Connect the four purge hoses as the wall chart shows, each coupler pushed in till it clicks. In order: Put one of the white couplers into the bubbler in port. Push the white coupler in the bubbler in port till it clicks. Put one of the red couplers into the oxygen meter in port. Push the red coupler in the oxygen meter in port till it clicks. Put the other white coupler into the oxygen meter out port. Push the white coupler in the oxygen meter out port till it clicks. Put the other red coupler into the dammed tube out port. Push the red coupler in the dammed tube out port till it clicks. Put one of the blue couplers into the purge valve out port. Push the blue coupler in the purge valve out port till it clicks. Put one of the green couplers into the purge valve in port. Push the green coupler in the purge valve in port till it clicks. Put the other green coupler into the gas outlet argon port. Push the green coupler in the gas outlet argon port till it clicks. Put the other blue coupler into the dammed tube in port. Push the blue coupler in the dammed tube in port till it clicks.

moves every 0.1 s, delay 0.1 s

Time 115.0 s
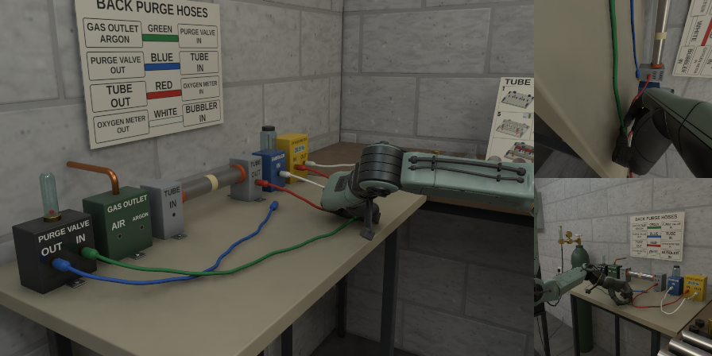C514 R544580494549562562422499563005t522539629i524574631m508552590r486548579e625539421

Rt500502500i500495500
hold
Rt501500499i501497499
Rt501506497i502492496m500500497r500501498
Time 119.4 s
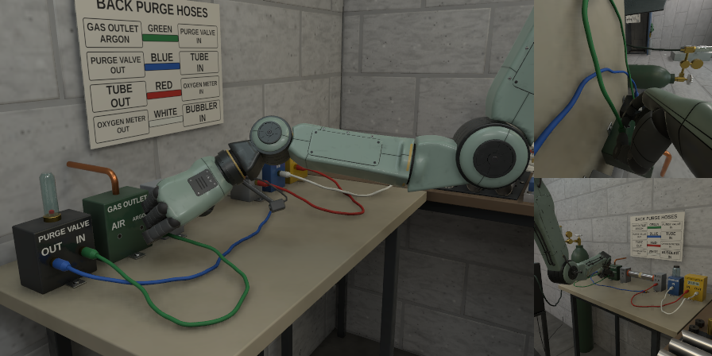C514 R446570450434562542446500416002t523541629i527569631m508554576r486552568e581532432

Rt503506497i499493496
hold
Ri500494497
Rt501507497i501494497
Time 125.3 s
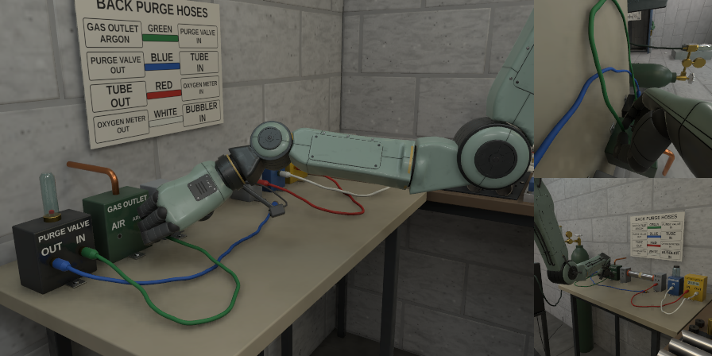C514 R446572450435562544445500417000t522543629i524568631m508552590r486548580e581533431

Rt500504500i501494499
Rt500501499i500498498
Rt501509495i502490494m500500498r500500498
Rt502517490i503484489m500499496r500500496
Rt502521488i504479486
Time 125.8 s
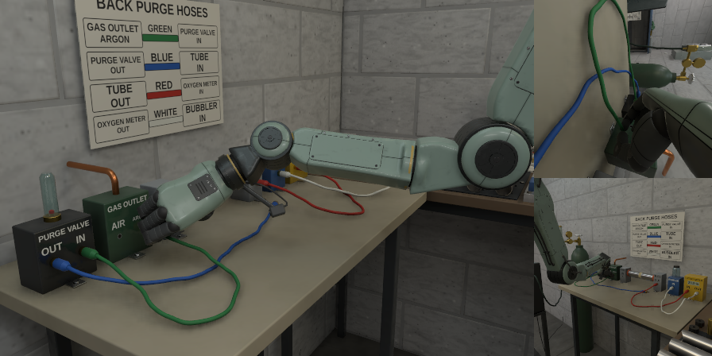C514 R446572450434562544445500417000t523544629i525565632m508552589r486548580e581533431

Rt501517491i502484490m500500496r500500496
Rt500512494i502488493m500500496r500500497
R499499501t500509496i501491495m500500496r500500497
R498499501m500500496r500501497
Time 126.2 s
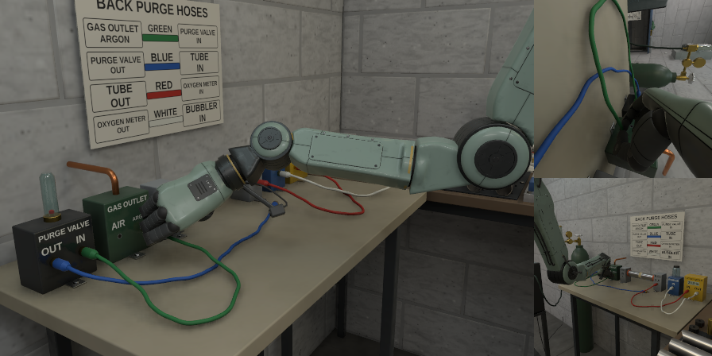C514 R446572450435562544444500417000t524545629i526563631m508552584r487549574e581533431

R496498503t500511495i502490494m500500496r500501497
R494498505t501513493i503488492m500500496r500501497
R492498506t501515492i503486491m500501497r500501497
R490497506t501517491i503484490m500501498r500501497
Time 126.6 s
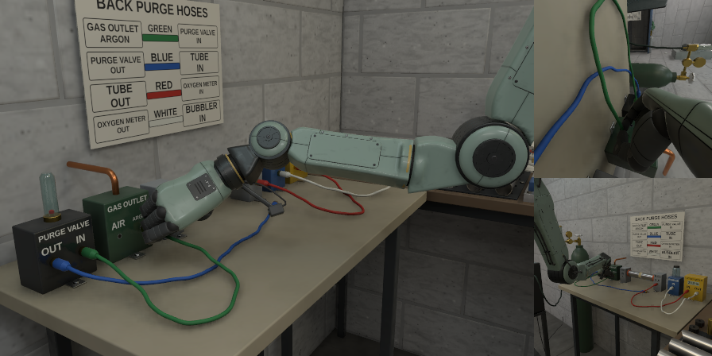C514 R445572450435562543445500417000t524545628i525563630m508552578r486550570e580532432

R490497505t501516492i503485491m500502499r500501498
R491497505t500513494i502488493r500501500
R494498505t499510496i501491495m500500501r500500502
R495499506t499507498i501493497m500499503r500499503
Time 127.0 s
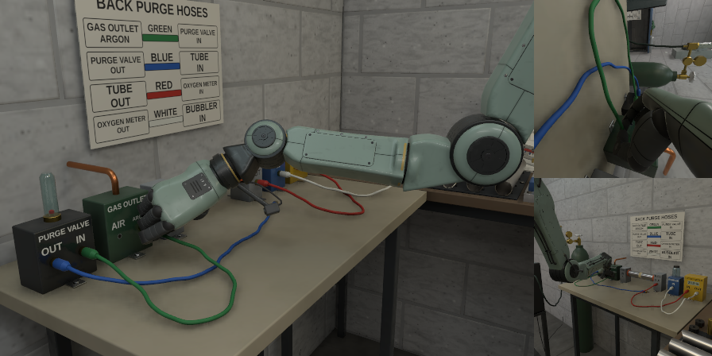C514 R444572451435562543445500417000t524545628i526563630m508554577r486551568e579531432

R495500506t499504499i501496499m500499504r500499504
R494500506i501496499m500500505r500499504
R494499506m500500504r500499504
R494498505m500500503
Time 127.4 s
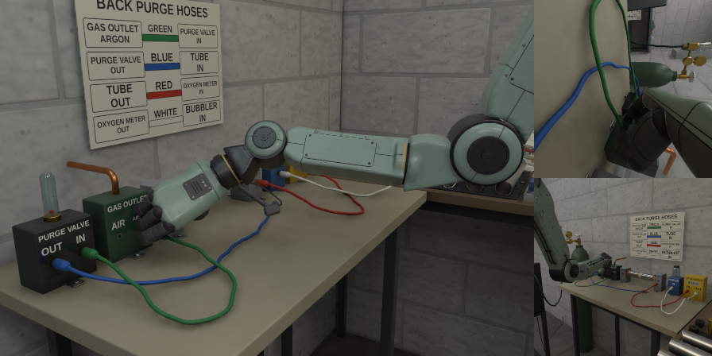C514 R444572451435562543445500417000t524545627i526563630m508553581r487550572e578531432

Rm500500502
Rr500500501
Rm500500501
hold
Rt498503500
R495498504t498500500i499500500m500500502r500500501
R497498503t498495501i499508501m499500503r500499503
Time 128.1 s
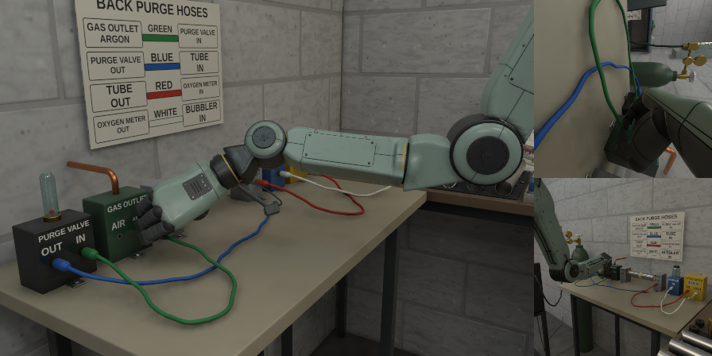C514 R444572451435562543445500417000t524545628i526563630m508553585r487549575e578531432

R499498502t498492502i498513501m499500504r500499504
R501498501t499492502i498512501
R504495498t500495500i499508500m500500502
R505488497i500502500
